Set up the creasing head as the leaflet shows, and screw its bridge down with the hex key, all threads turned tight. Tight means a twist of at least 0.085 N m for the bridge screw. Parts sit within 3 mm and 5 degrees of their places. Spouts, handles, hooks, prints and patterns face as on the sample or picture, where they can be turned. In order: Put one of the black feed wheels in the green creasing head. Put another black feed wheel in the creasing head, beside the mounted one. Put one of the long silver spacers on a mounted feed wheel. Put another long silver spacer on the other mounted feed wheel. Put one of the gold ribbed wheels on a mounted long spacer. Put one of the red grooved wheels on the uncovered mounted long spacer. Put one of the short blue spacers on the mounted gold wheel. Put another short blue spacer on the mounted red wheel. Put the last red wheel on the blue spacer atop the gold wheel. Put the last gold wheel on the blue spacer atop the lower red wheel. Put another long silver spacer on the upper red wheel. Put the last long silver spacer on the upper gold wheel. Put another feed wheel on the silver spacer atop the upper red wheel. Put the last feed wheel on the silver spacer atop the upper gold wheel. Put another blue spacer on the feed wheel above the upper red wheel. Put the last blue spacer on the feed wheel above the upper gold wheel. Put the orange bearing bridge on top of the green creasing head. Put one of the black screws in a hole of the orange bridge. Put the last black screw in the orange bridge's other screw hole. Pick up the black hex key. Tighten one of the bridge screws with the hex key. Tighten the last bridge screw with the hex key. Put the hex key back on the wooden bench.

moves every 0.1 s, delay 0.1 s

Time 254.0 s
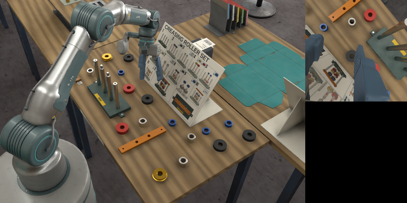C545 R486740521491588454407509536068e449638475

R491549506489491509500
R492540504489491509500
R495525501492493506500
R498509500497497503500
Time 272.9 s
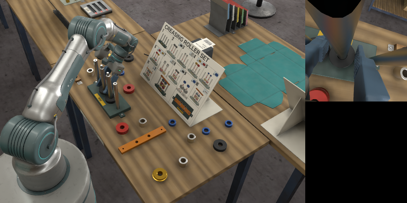C545 R433765539446577466446500584058e440658490

R501498499
hold
hold
hold
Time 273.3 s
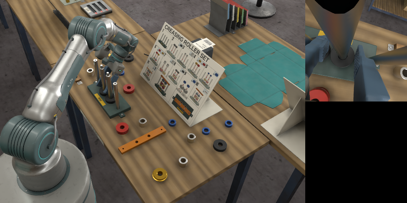C545 R433765539446577466447500585058e441658490

hold
R500498498
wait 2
R500497498
R503493501
R515477509
R528460516
R534451520
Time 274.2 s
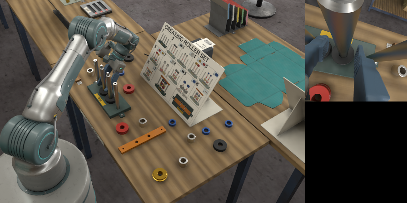C545 R436761541446577466446500584058e441658490

R530451521500500500488
R517457523500503498500
R500464525501507497500
R476473528501512495500
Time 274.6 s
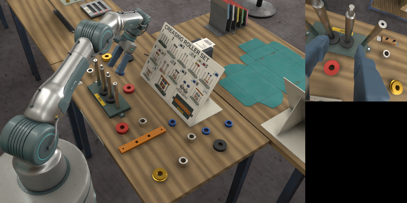C545 R448741551446578467448500585058e445662489

R457480532502517494500
R449483534502519493500
R450484533503519493500
R453489531503520494500
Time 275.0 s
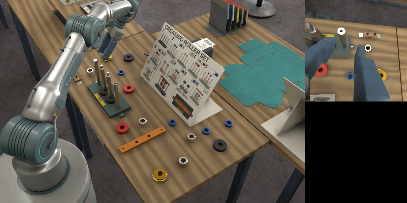C545 R433732565447583480469503595046e437655490

R458496528503519496500
R469514521503513498500
R481532512502506499500
R491549505
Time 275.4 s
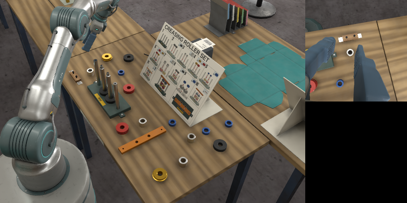C545 R415731577450587496493501600046e427649491

R497557500501501500500
R500554498
R500543497
R500523498
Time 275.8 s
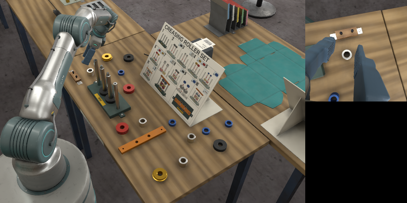C545 R413754579450587497495500600046e426660495

R500506498
hold
hold
R501509499
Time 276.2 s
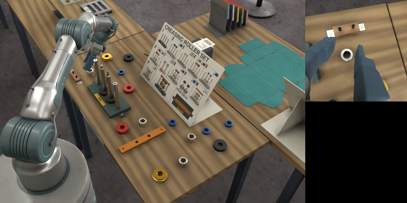C545 R413761579450587498495500600046e427663496

R501519500
R500521499
R499516499
R500510498
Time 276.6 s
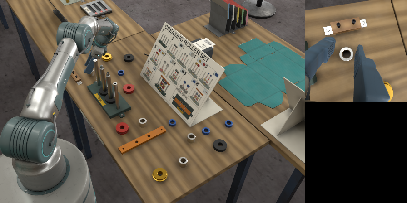C545 R413767579450587498495500600046e427668497

R500506498
R500502498
R500500498500500500479
hold
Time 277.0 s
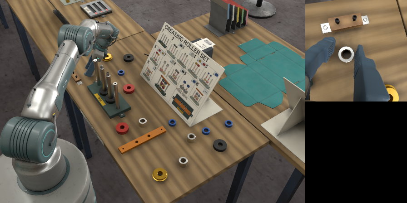C545 R413771579450587498495500600046e427671498

hold
hold
hold
hold
R500473499
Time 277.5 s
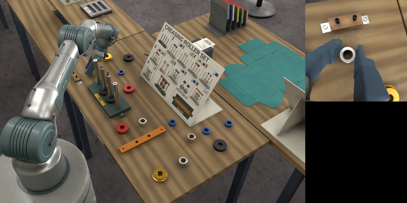C545 R413771579450587498495500600032e427671498

R500448499500500500490
R501435498
R501439494
R506444487500498500500
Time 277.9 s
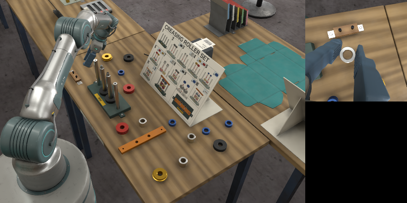C545 R413754579450587498496500600032e427659495

R513450477500496500500
R518455467499495500500
R521458461499494500500
R523463457499493500500
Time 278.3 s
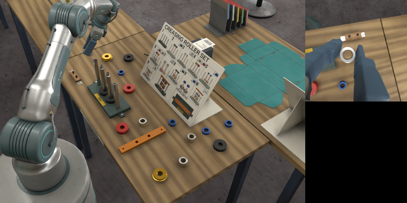C545 R418733570451587496491499600032e428642487

R524468456500493500500
R525475455499493500500
R526483453499493500500
R528493450499493500500
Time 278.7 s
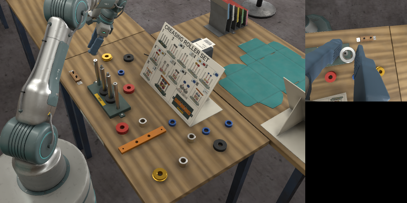C545 R428719552451587492482499598032e431626474

R529501449499493501500
R527509452499493501500
R522513460499495500500
R512509476500497499500
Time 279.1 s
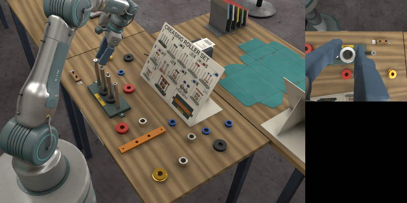C545 R440719531452586487472499596032e436618465

R504503491
hold
R500499499499500500500
hold
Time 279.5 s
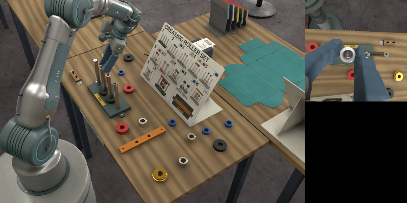C545 R443722526453587485470500595032e437617463

hold
R501505499
R501512499
R501518499
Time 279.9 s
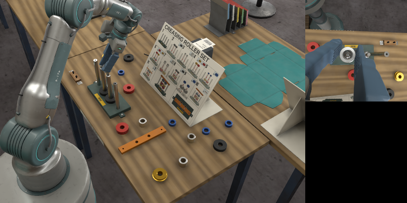C545 R444723526453587485470500595032e437618463

R500523498
R500534498
R500545498
R500551498
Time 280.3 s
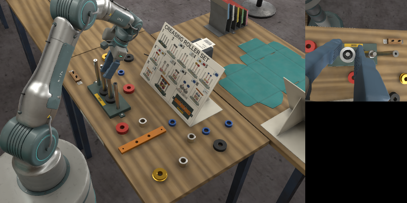C545 R444734526452587485470500595032e440623467

R500550498
R500542498
R500532498
R500521498
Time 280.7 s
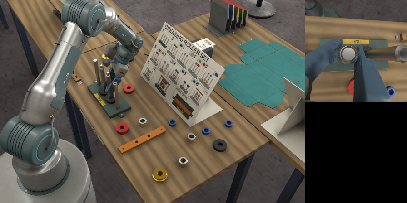C545 R444756526452586484470500595032e444634475

R500512498
R500505498
R500501498500500500510
R500499498500500500507
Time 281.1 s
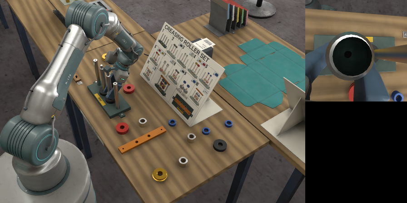C545 R444763526453587485470500595032e445637477

hold
hold
hold
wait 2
R499499498
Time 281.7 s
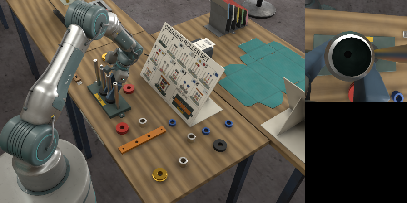C545 R444763526453587485470500595039e445638477

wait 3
R500498499
R503493501
R513475504
R524455507
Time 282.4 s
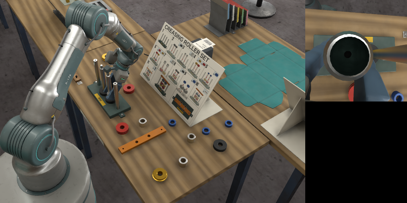C545 R444762526453587485470500595039e445638477

R529445509
R529448507500499500507
R528461498500497500500
R527477486500494500500
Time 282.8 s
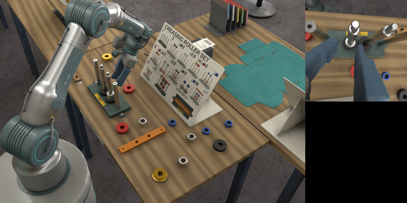C545 R455742530453587485470500595039e447632472

R525501470500490500500
R523521458501486499500
R522531451500485499500
R521531449500484500500
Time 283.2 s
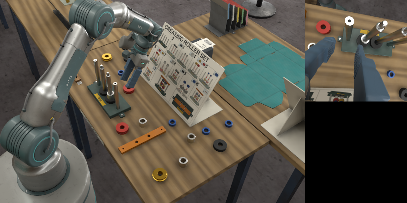C545 R467741519456587479456499590046e451630468

R521532449500484500500
R522531451499484500500
R519526458499484500500
R514520467499485500500
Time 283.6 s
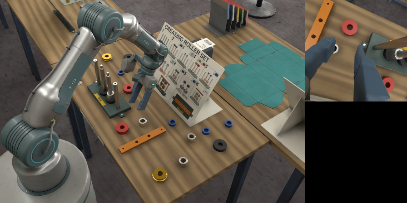C545 R476755497461587469437499577046e458633465

R507511481499491500500
R502503494
R500499499500499499500
hold
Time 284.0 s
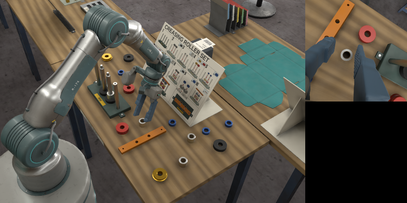C545 R480761489465586463427499568046e461635464

hold
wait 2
R499499500
hold
R499499500
